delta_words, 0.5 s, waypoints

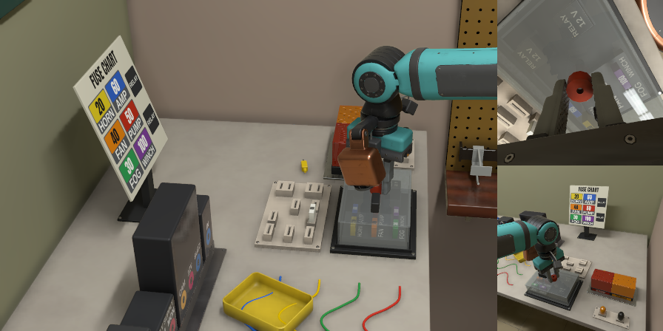R 207 784 1240, 0 100 0, 83 0 -55, 25. Base. Camera 864, -2 51 86, 100 4 0

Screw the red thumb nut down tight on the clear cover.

R right 0 cw 70 close 3 B500500500
